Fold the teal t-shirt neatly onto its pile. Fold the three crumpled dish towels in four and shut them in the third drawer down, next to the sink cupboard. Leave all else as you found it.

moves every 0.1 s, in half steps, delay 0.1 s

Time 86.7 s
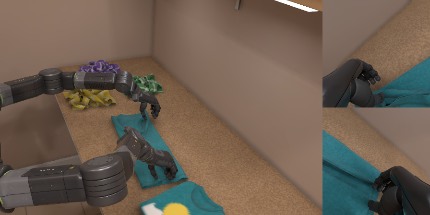C532 R512702465510599504593489536027t515526625i521568626m504568626r488569622l473570609e474629380 L500699555510599504407511464028t515474625i521432625m504432625r487431621l472429610e393657549

R515454511500500500500t500498500i500501500m500501500r500501500l500502500 L519462511500500500500t500502500i500498500m500498500r500498500l500498500
R509440512498500506500t501495500i500505500m500505500r500505500l500505500 L512452507498500506500t500505500i500495500m500495500r500495500l500495500
R500440508496500506500t501499500i500501500m500501500r500501500l500501500e494480508 L502450506498500508500t500502500i500498500m500498500r500498500l500499500
R494442510496500506500t500494500i500506500m500506500r500506500l500506500 L492450508498500508500t500506500i500494500m500494500r500494500l500494499
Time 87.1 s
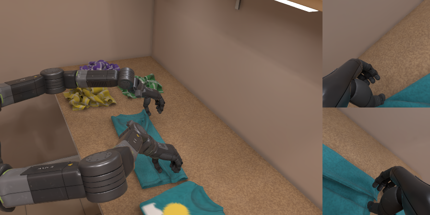C532 R516694467512599505592487536034t515522625i521571626m504571626r487572622l472574609e473625381 L504692557512599505408513464034t515478625i521428625m504428625r487428622l472426610e396654547

R491442514496500508500t500499500i500501500m500501500r500501500l500501500 L487448511496500506500t500502500i500499500m500499500r500499500l500499499
R485442519496500508500t500494500i500506500m500506500r500506500l500506500 L481452513496500506500t500506500i500494500m500494500r500494500l500494500
R485446521498500508500t500494500i500505500m500505500r500505500l500505500e495484518 L477456515496500508500t500505500
R489466513e499494514 L482470509l500496500
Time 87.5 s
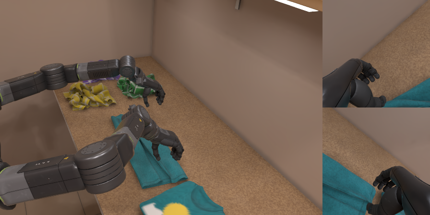C532 R514682470507600502593493536042t515518625i521576626m504576626r487576622l472578610e471620383 L502682559507600502407507464044t515482625i521424626m504424625r487423622l472421609e398648545

R494488502e502504506
hold
L498498498
L496496496
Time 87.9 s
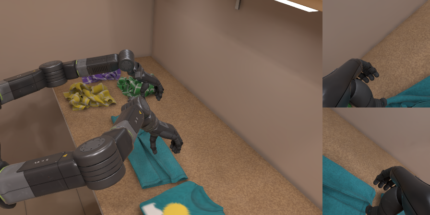C532 R512678472504600502593495536051t515513625i521580626m504580626r487580622l472583610e471620384 L500678561505600501407505464051t515486625i521420626m504420625r487419622l472417609e397646545

R500492490500496500500 L485496487500508500500
R501484480498492500500t500501500i500499500l500499500 L473494473500516502500m500501500r500501500l500501500
R501480474498488500500 L464494466500520502500
R499480472500488502500m500499500r500499500 L464492460500524502500t500499500i500501500e471502523
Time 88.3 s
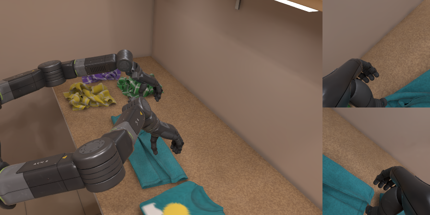C532 R513677470504600501592496539051t515513625i521580626m504580626r487581622l472582610e470619382 L497678558504600501405504470051t515486625i521420626m504420625r487420622l472418609e395647548

R500478466500488502500 L460494456500526502500e467502526
R502474464500486502500t500501500i500499500r500498500l500499500 L458492452500528502500r500501500l500501500e467504524
R504472462498484502500m500499500r500499500 L451492448500532502500t500495500i500502500m500502500
R502470462498482500500r500499500 L449490444500534502500t500499500i500501500m500501500r500501500l500502500
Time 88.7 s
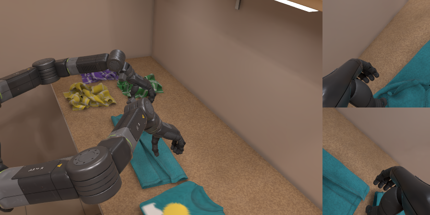C532 R513673463503600501588497548050t515514625i521579626m504579626r487579622l472581610e469620373 L489677548503600501401503488050t515486625i521421626m504421625r487420622l472418609e387648554

R502472460500482500500t500505499i500497499m500498499r500499500l500499500 L449492442498534502500t500495500i500503500m500502500r500501500l500501500
R502474460500484502500t500502500i500498500m500498500 L449490444498534504500t500499500i500501500m500501500r500501500l500501500
R502474462498484502500t500504500i500497500m500498500r500499500 L451490448500532504500t500501500r500501500
R502474462498486502500t500499500i499500500m500501500r500499500l500499500 L453492448498530502500t500501500m500501500r500501500l500501500
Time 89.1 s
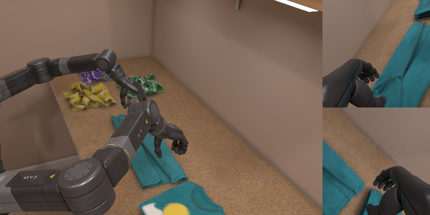C532 R514667454502600501581498559044t515517624i521576625m504577625r487578622l472580610e467621364 L478675536502600501401502514044t515482625i521423626m504423625r487422622l472420609e380649558

R500476466498488502500t500499500i500501500m500499500 L460494454498528502500r500501500e486500507
R501478472500488502500t500499500i500501500r500499500 L462494460500526502500i500501500r500501500
R501480474500488502500m500499500 L466492464500522502500
R501484478498490500500 L470494467498518502500
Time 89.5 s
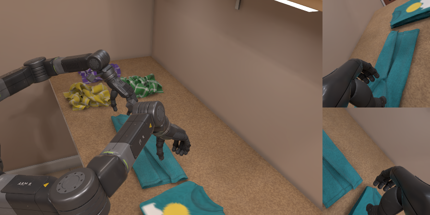C532 R515662447501600500574499567044t515517624i521577625m504576625r488577622l472579610e465622358 L469674526501600501406501535044t515483625i521423626m504424625r487423622l472421609e377650560

R499488486 L483496481498512502500
R498494496500498500500
hold
hold
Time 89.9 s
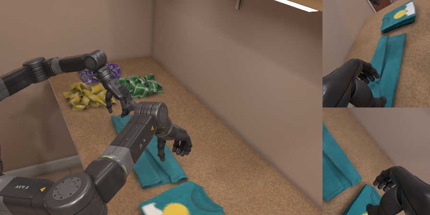C532 R515660443501600500571500570044t515517624i521577625m504576625r488577622l472579610e464622356 L465674522500600500410500543044t515483625i521424626m504424625r487423622l472421609e376650561

hold
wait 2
R496496502
hold
hold
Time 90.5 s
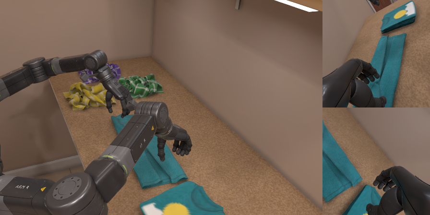C532 R515660444500600500571500570044t515517624i521577625m504576625r488577622l472579610e464622356 L465674522500600500410500543044t515483625i521424626m504424625r487423622l472421609e376650560

hold
B504502500
B513507500
B525515500
B536522500
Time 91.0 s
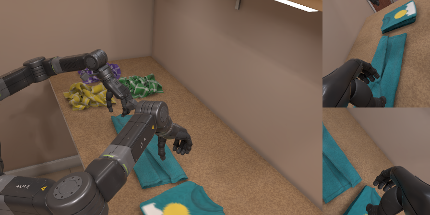C532 R516659445501600500571499570044t515517624i521577625m504576625r488577622l472579610e466622358 L466673523500600501410500543044t515483625i521424626m504424625r487423622l472421609e378650563

B544527500
B549530501
B548530500
B544527500
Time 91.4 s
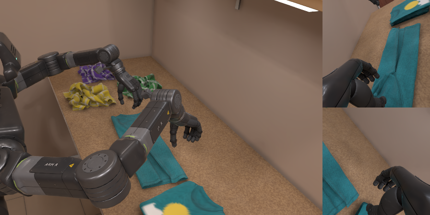C532 R525660462500600500571500570044t515517624i521577625m504576625r488577622l472579610e476622377 L475674540500600500410500543044t515483625i521424626m504424625r487423622l472421609e388650581

L494494494 B535521500
B524515500
B511507500
hold
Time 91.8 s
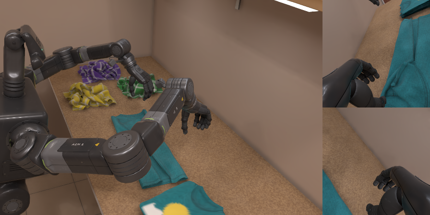C532 R536660482500600499571500570044t515517624i521577625m504576625r488577622l472579610e485622393 L486674560499600500410500543044t515483625i521424626m504424625r487423622l472421609e396650598

hold
hold
hold
R502502506 L502504506500500500500
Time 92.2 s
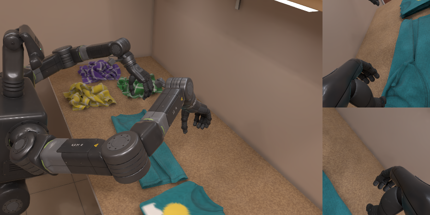C532 R536659481501600500571500570044t515517624i521577625m504576625r488577622l472579610e485622393 L486673558500600500410500543044t515483625i521424626m504424625r487423622l472421609e397650598

hold
L496496498
hold
hold
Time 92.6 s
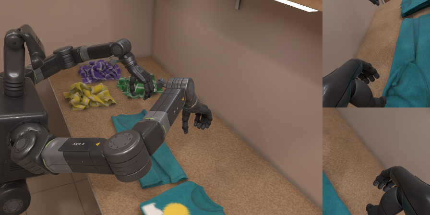C532 R536660482500600500571500570044t515517624i521577625m504576625r488577622l472579610e485622394 L486674559500600500410500543044t515483625i521424626m504424625r487423622l472421609e397650598

hold
R498498500
R500494494
R503490484500502498500
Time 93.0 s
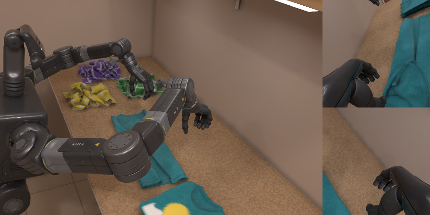C532 R536660481500600500571500570044t515517624i521577625m504576625r488577622l472579610e485622394 L486674559500600500410500543044t515483625i521424626m504424625r487423622l472421609e397650598

R507488476500504498500
R508486466498504498500e487492483
R510482457498506498500e483488479
R510478449500506498500e481488475
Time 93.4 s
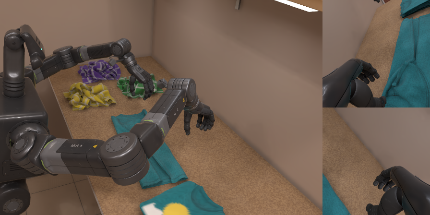C532 R538658478501600500572500569044t515517624i521577625m504576625r488577622l472579610e484621391 L486674559500600500410500543044t515483625i521424626m504424625r487423622l472421609e397650598

R511478443500506498500e478494469
R511476435500508498500e476496467
R510478427500510498500e474498463
R508478424500510500500e470498461
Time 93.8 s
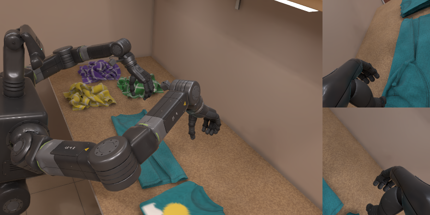C532 R541654464503600499576498565044t515517624i521577625m504576625r488577622l472579610e479620384 L486674559500600500410500543044t515483625i521424626m504424625r487423622l472421609e397650598

R504478420502508500500e468502460
R502484418504508500500e468514456
R500488416506508502500e468518456
R494494418508506504500e466520458
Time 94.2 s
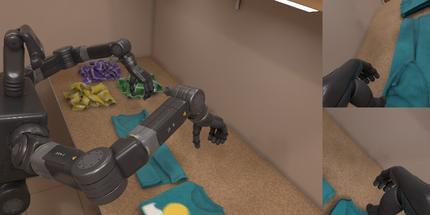C532 R543650449503600501580497560044t515517624i521577625m504576625r488577622l472579610e471621374 L486674559500600500410500543044t515483625i521424626m504424625r487423622l472421609e397650598

R490498422510504504500e468526460
R488504428512502505500e472538461
R485510437514500505500e476542465
R483518447514496507500e476546469
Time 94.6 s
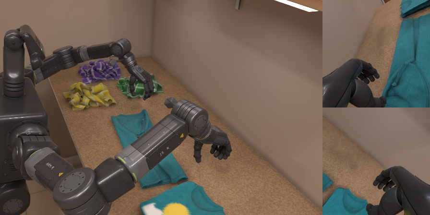C532 R541650429500600510583495556044t515517624i521577625m504576625r488577622l472579610e464628364 L486674559500600500410500543044t515483625i521424626m504424625r487423622l472421609e397650598

R484522461516494507500e481548475
R483528473516492507500e487556481
R483530485516488505500e491560486
R486534497516484505500e502558494
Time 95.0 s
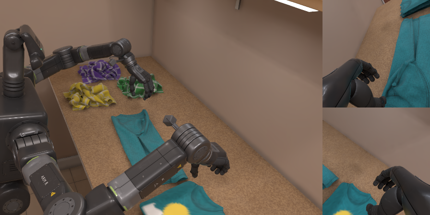C532 R539654421495598520581492558044t515517624i521577625m504576625r488577622l472579610e460640358 L486674559500600500410500543044t515483625i521424626m504424625r487423622l472421609e397650598

R488534509514480503500e506550502
R489536519512480501500e512550507 Le504506500
R491532526508478500500e521550515
R494526536506476498500e525542521
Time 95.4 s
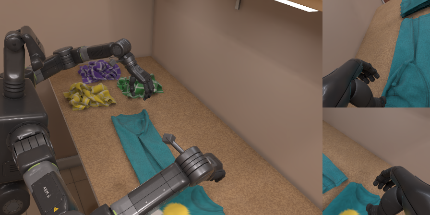C532 R536664422488594531572486568044t515517624i521577625m504576625r488577622l472579610e461653358 L486674559499600500410499543044t515483625i521424626m504424625r487423622l472421609e397651598

R492528542504474498500e529536525
R492524548502474496500e531534528
R495516556502472494500e538524534
R493510558500472494500e538516536
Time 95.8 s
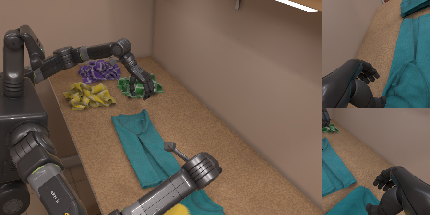C532 R535670431484593532558483580044t515517624i521577625m504576625r488577622l472579610e467661363 L486674559500600501410500543044t515483625i521424626m504424625r487423622l472421609e397651598

R493504560498472492500e538510538
R491498561498470490500e538506540
R491494561497472488500e536498538
R489492559495474488500e534492536
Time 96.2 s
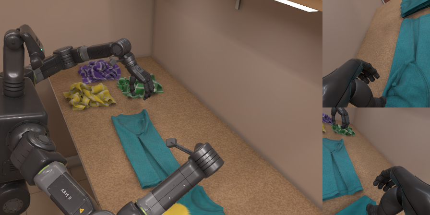C532 R534672444483595527537481591044t515517624i521577625m504576625r488577622l472579610e476663372 L486674559500600501410500543044t515483625i521424626m504424625r487423622l472421609e397651598

R489486555493474488500e532486536
R488484551493474486500e530484537
R488482547493476486500e526482535
R488484543493478488500e522482531
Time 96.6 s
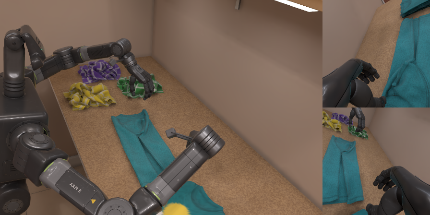C532 R532670454486597520519483597044t515517624i521577625m504576625r488577622l472579610e483660380 L486674559500600500410499543044t515483625i521424626m504424625r487423622l472421609e397651598

R488482537493480488500e521476529
R490482533493484488500e517478525
R491482528494486490500e515482525
R491486522494488492500e513482521
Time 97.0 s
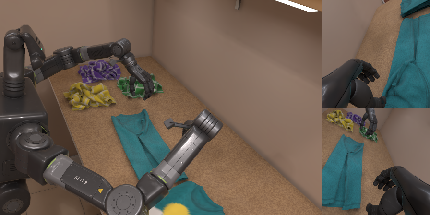C532 R531667463493599512500488599044t515517624i521577625m504576625r488577622l472579610e487656386 L486674559500600500410499543044t515483625i521424626m504424625r487423622l472421609e397651598

R491486518496490492500e511482517
R493488514496490492500e507486514
R494490510e507488512
R494492508498496498500
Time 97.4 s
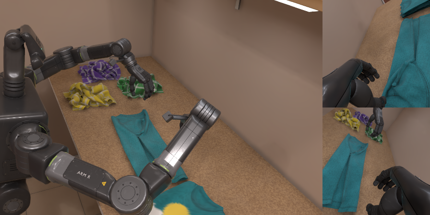C532 R530664467497600508492491599044t515517624i521577625m504576625r488577622l472579610e489652389 L486674559500600500410500543044t515483625i521424626m504424625r487423622l472421609e397650598

hold
hold
R498496500500500498500
hold
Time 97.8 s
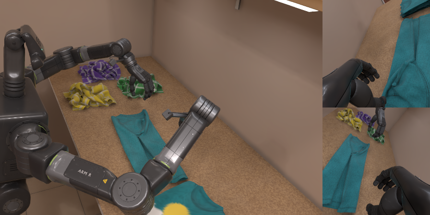C532 R529664468499600507489493599044t515517624i521577625m504576625r488577622l472579610e490651390 L486674559500600500410500543044t515483625i521424626m504424625r487423622l472421609e397651598

hold
R498504500500498500500 L497498478500506500500
R498510500500494500500 L496498454500512500500
R498512500500494500500 L497500440500514500500
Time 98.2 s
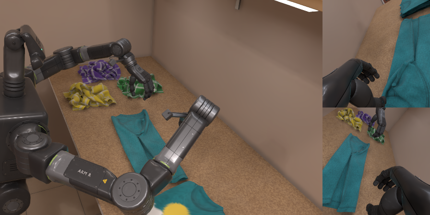C532 R529664468499600507489493599044t515517624i521577625m504576625r488577622l472579610e490651390 L486674558500600500410500544044t515483625i521424626m504424625r487423622l472421609e398651598

R498512500500494500500 L497500440500516500500
R498514500500492500500 L497500436500516502500e529494483
R498514500500492500500 L499500434500516502500e531492480
R498516502500492500500 L501500430502518500500
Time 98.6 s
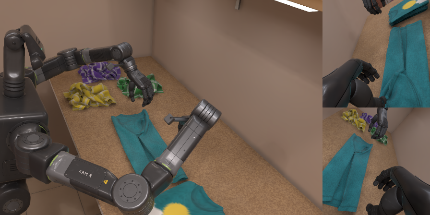C532 R530667468499600507483493598044t515517624i521577625m504576625r488577622l472579610e490653391 L486674544499600501416499555044t515483625i521424626m504424625r487423622l472421609e403650595

R498520502500490500500 L500504424502520500500
R498520502500490500500 L500504420500522500500
R498520500502490500500 L502504416500524500500
R496522500500488500500 L504504414500524502500
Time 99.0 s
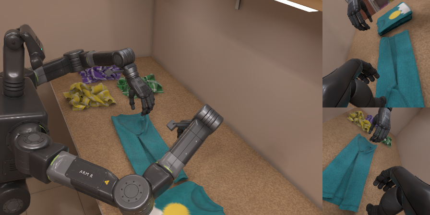C532 R530671468498600507477493597044t515517624i521577625m504576625r488577622l472579610e490654392 L487675530499600502424498565044t515483625i521424626m504424625r487423622l472421609e412650589

R496524500500488498500 L506506412500524502500
R498526502500490498500 L508508412500524500500e550498450
R498528502500490500500 L510508411500524500500e549496446
R498526502500492500500 L510510413500520500500e547500442
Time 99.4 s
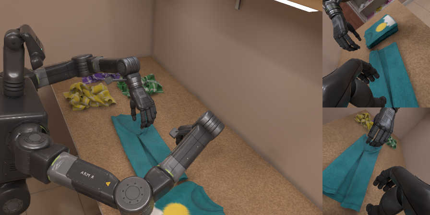C532 R530678468498600507468493595044t515517624i521577625m504576625r488577622l472579610e490657392 L488677508498600503439496579044t515483625i521424626m504424625r487423622l472421609e423650578

R498526500500494500500 L512516415500514500500e543504440
R496526500 L512522417502512500500
R496526500 L512526421502512500500
R498526500 L512528427500510500500e531504440
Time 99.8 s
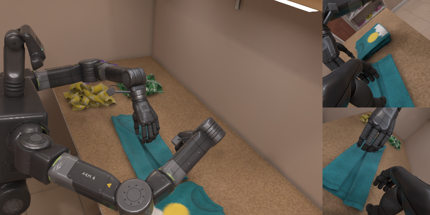C532 R530684469497600507464493593044t515517624i521577625m504576625r488577622l472579610e490659393 L492681489497600504450495586044t515483625i521424626m504424625r487423622l472421609e432650565

R498524502 L513530431500510500500e525488445
R496522502 L513530437500510498500e521476447
R496522500 L511528443500508500500e518474449
R498520500 L511528447500508500500e517484447
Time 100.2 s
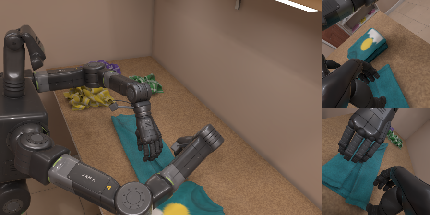C532 R530690469497600507464493593044t515517624i521577625m504576625r488577622l472579610e490662392 L495688474497600505457494590044t515483625i521424626m504424625r487423622l472421609e438648553

R498520500 L512528451500508498500e517502445
R498518502 L512526453502508498500
R496514502 L510524457500506500500
R496508500 L503514476500504500500
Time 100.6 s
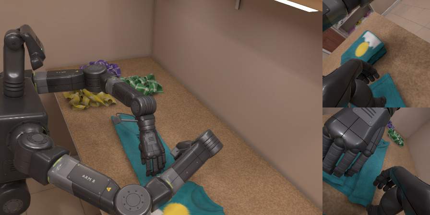C532 R530695468497600507464493593044t515517624i521577625m504576625r488577622l472579610e489663392 L498694464497600506462493592044t515483625i521424626m504424625r487423622l472421609e441647541

hold
L498498500
hold
hold
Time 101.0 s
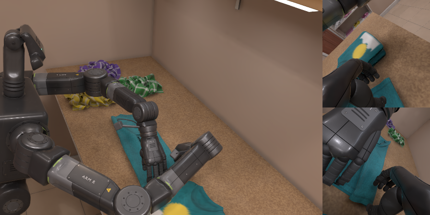C532 R530697468497600507464493593044t515517624i521577625m504576625r488577622l472579610e489664392 L499697459497600507464493593044t515483625i521424626m504424625r487423622l472421609e442649537

R498504500502500500500 L498504500
R498512498 L498512500
R498520498502500500500 L498518500
R498522498504500502500 L498520500
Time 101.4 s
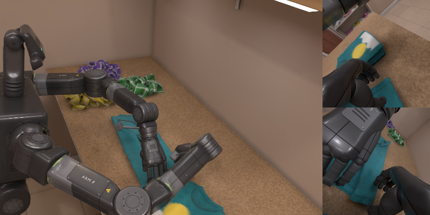C532 R530698468497600508464492593044t515517624i521577625m504576625r488577622l472579610e489664391 L499698459497600507464493593044t515483625i521424626m504424625r487423622l472421609e442650537

R498522498504500502500 L500522500
R498520496504500502500 L500522500
R498518498 L498520500
R498514498502500500500 L498516500
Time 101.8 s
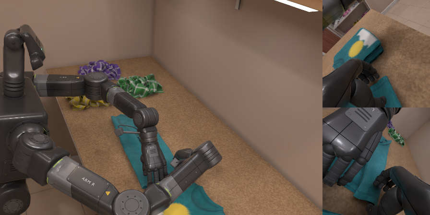C532 R530704468496599510464489593044t515517624i521577625m504576625r488577622l472579610e488667390 L500703459497600507464493593044t515483625i521424626m504424625r487423622l472421609e442653537

R498508500
L498504502
hold
Li500499500
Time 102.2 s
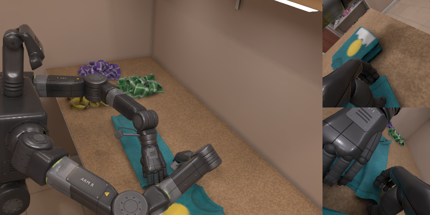C532 R530705468496599511464488593043t515518624i521577625m504576625r488577622l472579610e488668390 L500705459498600506464493593044t515483625i521425625m504424625r487423622l472421609e442655536

Rt500502500i500497500m500497500r500497500l500499500 Lt500497500i500502500m500502500r500503500l500503500
Rt500503500i500498500m500499500r500494500l500493500 Lt501495499m500501500r500507500l500507500
R496506502t501508499i500496499m500498499r500494500 L498504504t501489498i500505499m500503499
R496506504t501514498i500493499m500497499r500496500 L496504506t501485497i500508499m500504499r500504500l500504500
Ri500494499l500498500 Lr500502500l500502500
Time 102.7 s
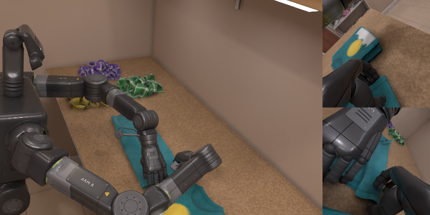C532 R530705467496599511464488593040t515519624i521574625m504575625r488572622l472574610e488668390 L500705458498600506464494593038t515479624i521425625m504426625r487429622l472427609e442655536

R494504506t501514497i500494499m500496499r500498500l500498500 L496502506t501489498i500508499m500504500r500503500l500503500
R494502506t501511498i500493499m500495500r500497500l500496500e500496498 L496502506t501491498i499508499m500504500r500503500l500504500
Rt500508498i500493499m500495500r500496500 L496502506t500492498i499507499m500504499r500503500
R496500502500500500500t500506499i500494499m500496500r500496500l501496500 L496500506t500493498i500506499m500505499r500504500l500504500
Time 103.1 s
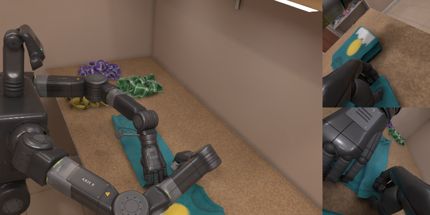C532 R530706468496599512464488592018t516535622i521567624m504569624r488569622l472570610e488667390 L500706459498600506464493593018t516465622i521434624m504431624r487432622l472430609e442655537

Rt500505499i500494499m500496500r500496500l501496500 Lt500495499r500504500
R496500502t500505499i500494499r500497500 L496498504i500504499m500504500l500503500
R496500502t500505499m500497500r500497500l500497500 Lt500497500r500503500l500503500
R496500502i499494499m500497499r500497500l500497500 L496498502t500496500i500503500m500503500
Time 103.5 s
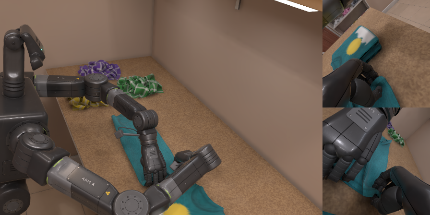C532 R529706469496599512464487592009t516540621i521563624m504565624r488564622l473566610e488667390 L499706460497600507464493593008t516460620i521439623m504435624r488437622l472434609e442655538

R496500502t500505498m500497499r500497500 L496500502t500496499i500504500m500503500r500503500l500503500
R496500504t500505499i500494499m500497500l500498500 L496500504t500495499m500504500
Rr500498500 L496500504i500505499r500503500l500503500
Ri500494499m500498500l500498500 L496500504t501495498m500504499r500503500
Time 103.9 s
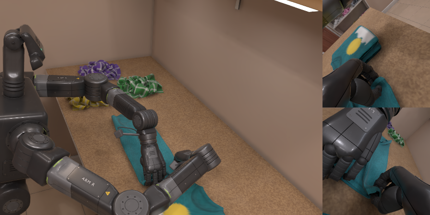C532 R529705469496599512464487592004t516542621i521561624m504561624r488560622l473562610e488667390 L499706460498600507464493593004t516458621i521441624m504437624r487439622l472438609e442655538

R496502502t500506498i500494498m500497499r500498500l500498500 Lt501494498i500506499m500504499r500503500l500502500
Ri500493498r500498500l500498500
Ll500502500
Rm500498500r500499500l500499500 Lt501494498i499506498m500503500r500502500
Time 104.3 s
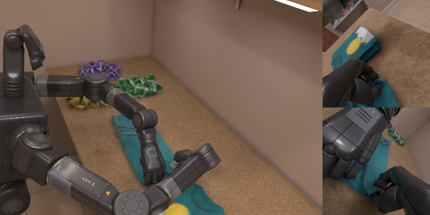C532 R529705470496599512464487592002t516542621i521560624m504559624r488558622l473560610e488667390 L499706460498600507464493593001t516457621i521442625m504441624r487443622l472440609e442655539

Lt501493498l501502500
Rt501506498r500499500l500499500 Li500507498
Rt501507498 Lm501502499r500502500
Ri499493499 Lt501493498i500508498m501503499l500501500
Ri499493498m500498499l500499500 Lt501492497
Ri499492498m500497499r500499500 Ll500501500
Rt501508497l500499500 Li499508497m500503499r500501499l500501500
R498500502r500499500 L496500502t501491497
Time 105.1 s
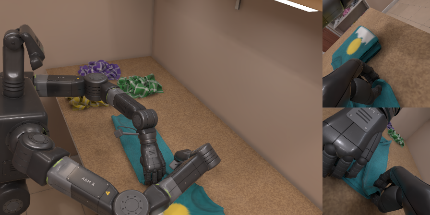C532 R529705470496599512464487592001t516542622i521559625m504558624r488556622l472558610e488667390 L499705461498600506464493593000t516457622i521442625m504443624r487445622l473444609e442655539

R498490504496500498500r500499500 L496490504498500500500i499509497r500501500l500501500e498490506
R496478506494500498500l500499500 L496476506496500498500
R494464508492500496500i500492497m500497499 L494462508494500496500r500501500
R492456508492500496500 L492456508492500496500r500501500l500501500
